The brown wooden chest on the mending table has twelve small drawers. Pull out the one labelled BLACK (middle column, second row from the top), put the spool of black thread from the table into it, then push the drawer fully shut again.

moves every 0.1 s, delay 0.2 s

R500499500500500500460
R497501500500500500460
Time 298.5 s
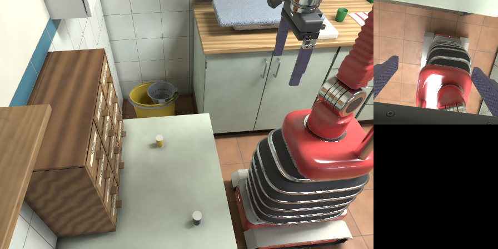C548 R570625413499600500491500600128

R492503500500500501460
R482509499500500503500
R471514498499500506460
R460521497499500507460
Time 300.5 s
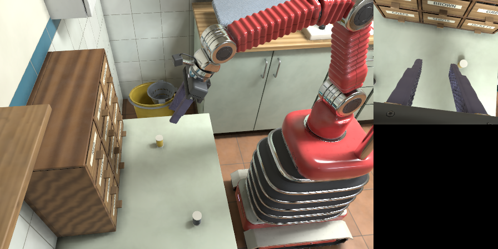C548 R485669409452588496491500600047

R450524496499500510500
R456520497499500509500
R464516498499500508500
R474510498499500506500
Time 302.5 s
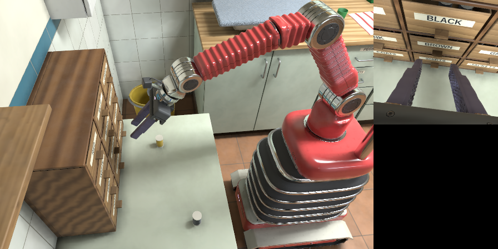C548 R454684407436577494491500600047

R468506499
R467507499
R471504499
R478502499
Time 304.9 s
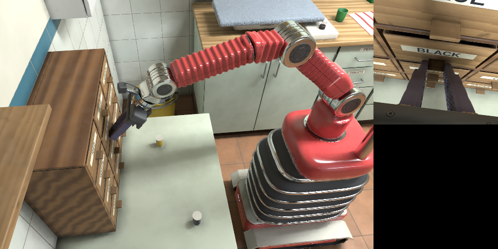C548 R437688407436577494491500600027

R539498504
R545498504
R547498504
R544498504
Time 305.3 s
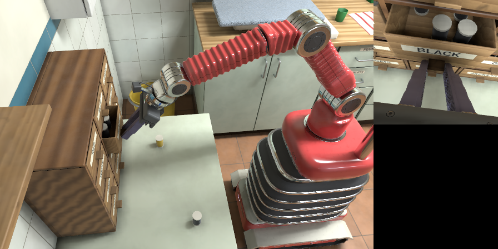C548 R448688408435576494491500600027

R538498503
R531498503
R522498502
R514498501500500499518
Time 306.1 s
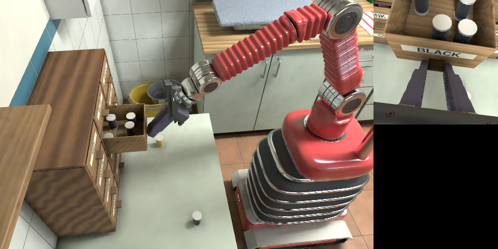C548 R468688410436576494491500600027

hold
hold
hold
hold
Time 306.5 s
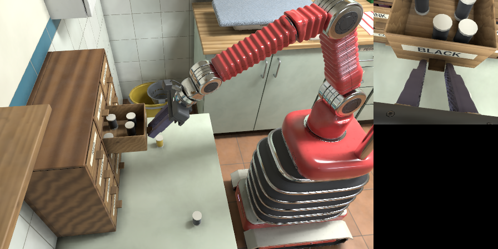C548 R468688409436576494491500600037

hold
hold
hold
R506499501500500500504
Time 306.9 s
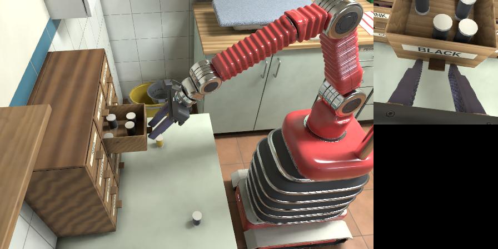C548 R468687409436577494491500600045

R512499501
R523500500
R530502496
R533508486501499499500
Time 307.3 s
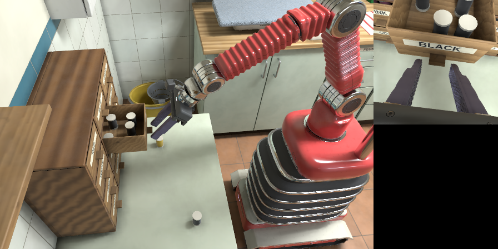C548 R471687410436577494491500600049

R532514475501498498500
R529520465501497498500
R527522459500496498500
R526525456500495498500
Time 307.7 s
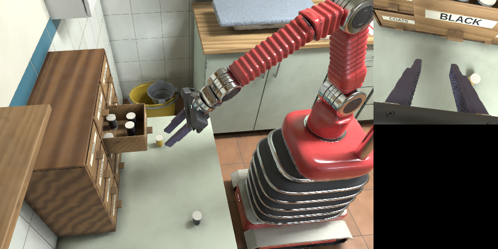C548 R484692403437577494489500599049

R527525456500496498500
R527524456500496498500
R526524456500496497500
R526524457500496497500
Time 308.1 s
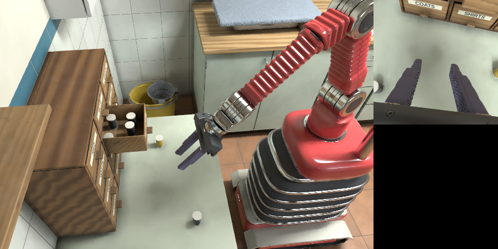C548 R494702385439579491484499599049

R526524457500496498500
R525522459500496498500
R523521462500496498500
R519517469500496498500
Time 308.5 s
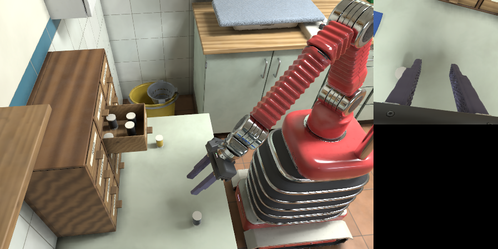C548 R504712367442581488479499598049

R515514476
R510508484
R507505489
R503501495500499500500
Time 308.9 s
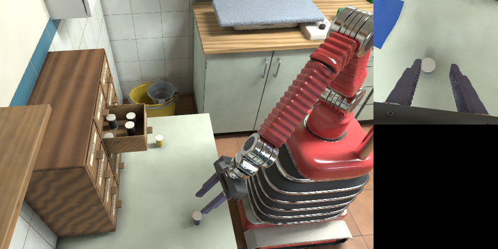C548 R511719355444582486475500597049

hold
hold
hold
hold
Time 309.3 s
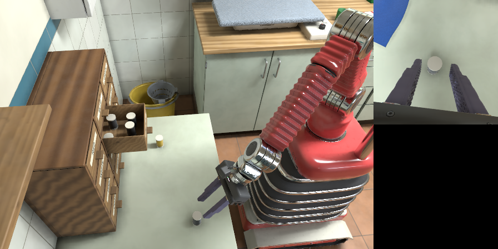C548 R512720353444582486474499597049

R500499501
hold
hold
hold
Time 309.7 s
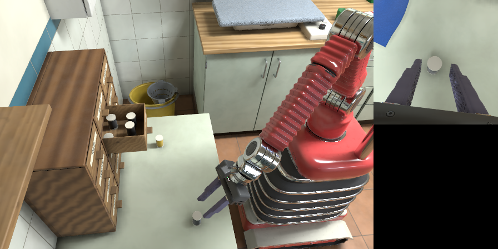C548 R512720353444582485474500597049

R498502499
R495505498
R491512497
R488516496
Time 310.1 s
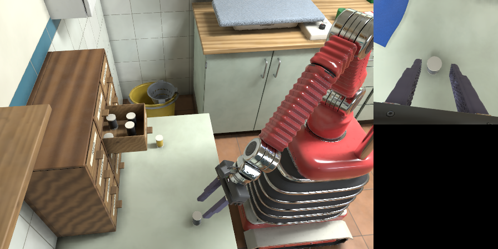C548 R511720353444582485474500597049

R488519496
R490517496
R494513497
R496508498
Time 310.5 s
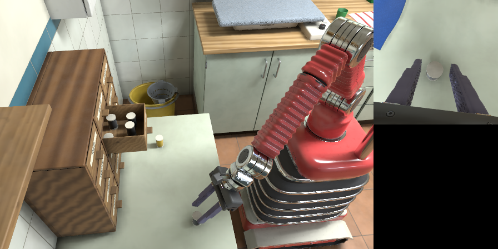C548 R507727352444582486474499597049

hold
hold
hold
R501499500500500500460
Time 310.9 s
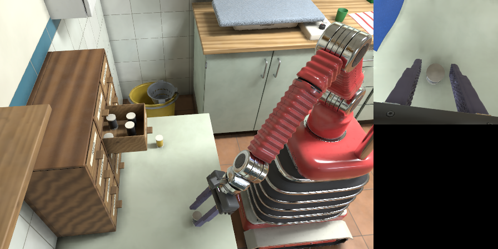C548 R505731351444582485474500597049

R501499500500500500460
R500499500500500500460
hold
R500499500500500500460
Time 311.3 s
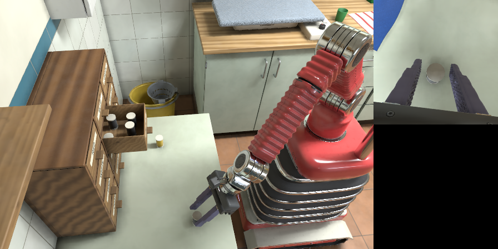C548 R505731351444582485474500597049

R501499500500500500462
hold
hold
hold
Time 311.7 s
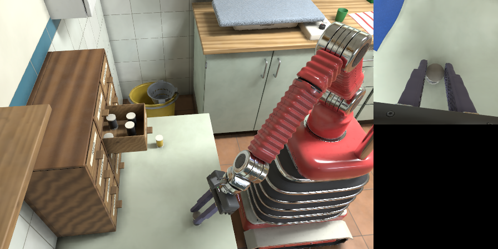C548 R505731351444582485474500597030

hold
hold
hold
R500493501
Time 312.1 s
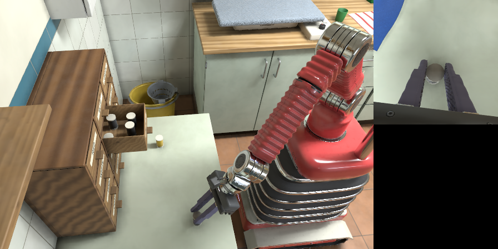C548 R505731351444582485474500597030

R500486501
R498474503
R495464505
R489455512
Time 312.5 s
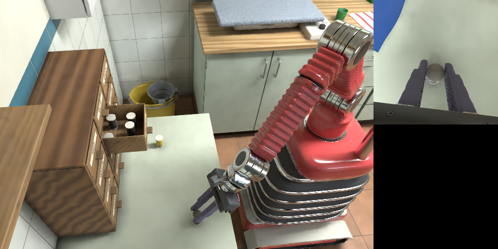C548 R505728352444582485474500597030

R484451518
R479450524
R478451526
R477452527
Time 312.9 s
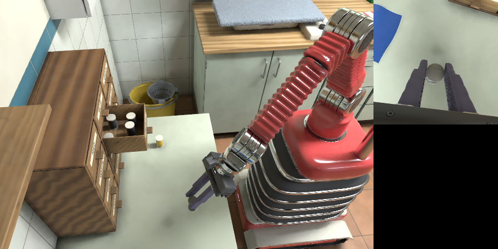C548 R500710357445582485474500597030

R477452526
R477452526500500500500
R477451526
R478451527
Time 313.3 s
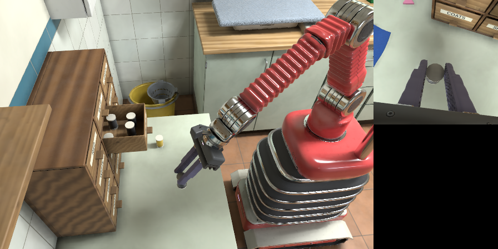C548 R492691368445582485474500597030

R478452527
R477452527
R476452526
R474455526
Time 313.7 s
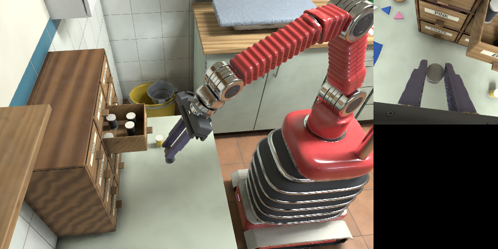C548 R483672379445582485474500596030

R470461526
R461474525
R453487522
R450500518
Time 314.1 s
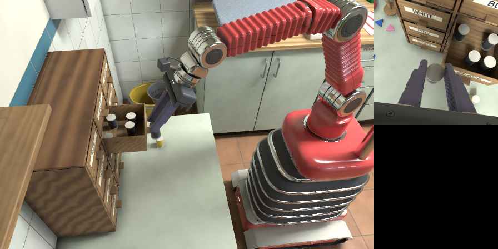C548 R472655390445582485474500596030

R452507515
R459508512
R467507510
R478503506
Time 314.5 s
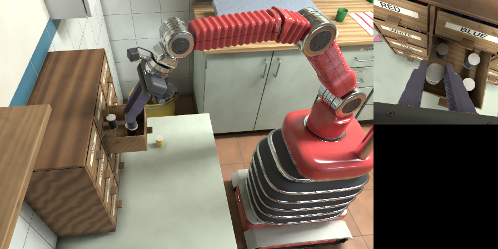C548 R453656397445583485474500596030

R486502503
R494499502
R498499501
hold
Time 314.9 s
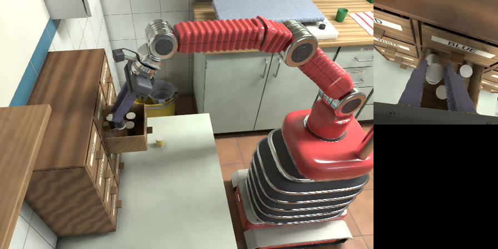C548 R445658400445582485474500597030

hold
R501499500
R500501500
R499505500
